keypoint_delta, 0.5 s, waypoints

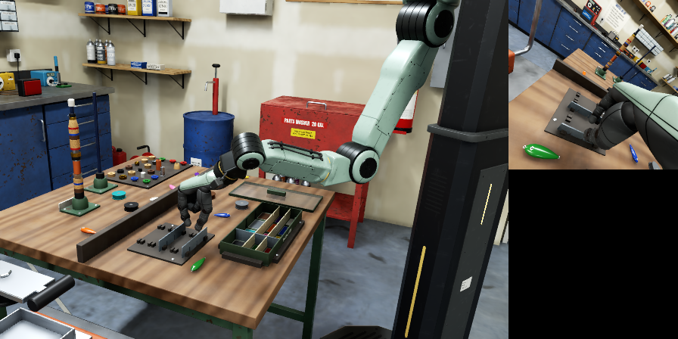R -134 478 973, -8 100 5, -85 -9 52, 4, tips 19 39 149, 21 73 150, 8 53 89, -13 48 80. Base. Camera 562, 2 32 95, 100 -5 0

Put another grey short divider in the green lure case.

R500515500504500498496499502t500500500i500500500m500499500r500500500
